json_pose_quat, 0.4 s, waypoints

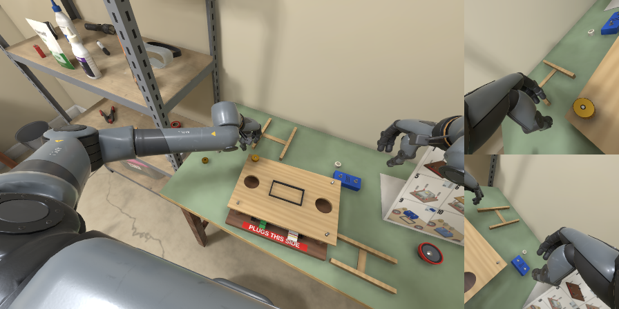R 543 -238 1082, -2 -1 -100, 98 22 -2, 30, tips 17 24 123, 26 70 124, 6 70 125, -13 40 67. L 609 132 902, 0 0 -100, -92 39 0, 39, tips 17 -19 123, 26 -74 125, 6 -75 124, -13 -40 67. Base. Camera 120 25 1494, 56 20 -80, 34 -94 0
{"right": {"position": [0.543, -0.238, 1.082], "rotation": [0.004, -0.626, -0.780, 0.011], "gripper": 0.030, "thumb": [0.017, 0.024, 0.123], "index": [0.026, 0.070, 0.124], "middle": [0.006, 0.070, 0.125], "ring": [-0.013, 0.040, 0.067]}, "left": {"position": [0.609, 0.132, 0.902], "rotation": [0.001, 0.551, -0.834, -0.001], "gripper": 0.039, "thumb": [0.017, -0.019, 0.123], "index": [0.026, -0.074, 0.125], "middle": [0.006, -0.075, 0.124], "ring": [-0.013, -0.040, 0.067]}, "base": [0.000, 0.000, 0.000]}

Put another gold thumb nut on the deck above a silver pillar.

{"right": {"rotation": [0.004, -0.626, -0.779, 0.011], "index": [0.026, 0.069, 0.124], "ring": [-0.013, 0.040, 0.066]}, "left": {"position": [0.520, 0.271, 0.883], "rotation": [0.000, 0.678, -0.735, -0.004], "index": [0.026, -0.075, 0.124]}}
